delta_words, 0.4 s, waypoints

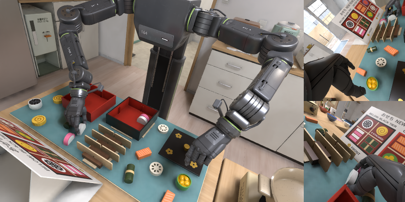R -188 530 492, 19 96 -20, -13 -17 -98, 26, tips 13 14 104, 13 68 105, 5 37 59, -8 34 53, -18 33 48. L 200 410 313, 0 100 0, 86 0 51, 36, tips 12 -6 105, 12 -72 106, 5 -37 63, -8 -34 55, -18 -33 50. Base. Camera 1281, 10 59 80, 99 -17 0

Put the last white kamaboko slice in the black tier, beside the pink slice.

R right 9 up 52 away 4 ccw 3 close 16t500503500i500496500m500500499r500500499l500501499 L open 1t500500500i500500500m500500500r500500500l499500499 B500500500
